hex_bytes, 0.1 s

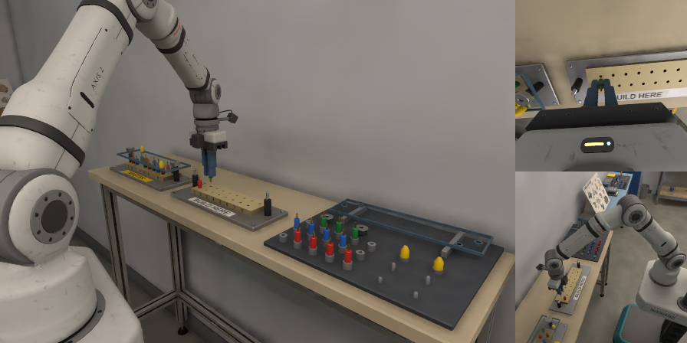R -140 303 988, 0 100 0, 72 0 -70, 11. Base. Camera 373, 0 29 96, 100 1 0

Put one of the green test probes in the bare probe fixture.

8017FF81D800800800FFF800800800
